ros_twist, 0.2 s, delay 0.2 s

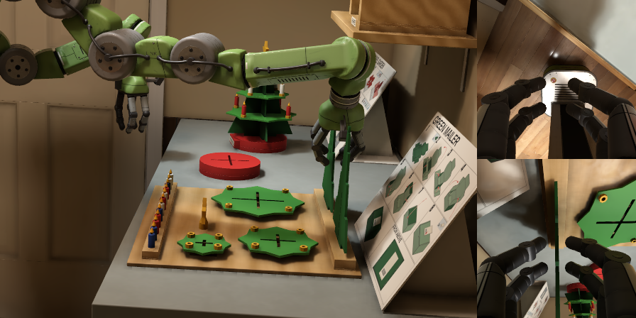R 557 -526 152, 25 39 -89, -85 53 -1, 22, tips 18 -20 146, 18 19 146, -18 19 146, -18 -20 146. L 373 108 88, 0 0 -100, 0 -100 0, 26, tips 18 21 146, 18 -21 147, -18 -21 147, -18 21 147. Base. Camera -507 -1801 578, 52 81 -26, 85 -53 6

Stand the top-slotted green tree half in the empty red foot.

right_twist: {linear: {x: 0.018, y: 0.024, z: -0.059}, angular: {x: 0.00, y: 0.00, z: 0.00}}
right_gripper: {position: 0.015}
right_thumb: {thumb_x: 0.000, thumb_y: -0.058, thumb_z: 0.022}
right_index: {index_x: 0.000, index_y: 0.077, index_z: 0.036}
right_middle: {middle_x: 0.000, middle_y: 0.078, middle_z: 0.036}
right_ring: {ring_x: 0.000, ring_y: -0.077, ring_z: 0.036}
left_twist: {linear: {x: 0.000, y: 0.000, z: 0.000}, angular: {x: 0.00, y: 0.00, z: 0.00}}
left_gripper: {position: 0.026}
left_thumb: {thumb_x: 0.000, thumb_y: 0.000, thumb_z: 0.000}
left_index: {index_x: 0.000, index_y: 0.000, index_z: 0.000}
left_middle: {middle_x: 0.000, middle_y: 0.000, middle_z: 0.000}
left_ring: {ring_x: 0.000, ring_y: 0.000, ring_z: 0.000}
cmd_vel: {linear: {x: 0.000, y: 0.000}, angular: {z: 0.00}}
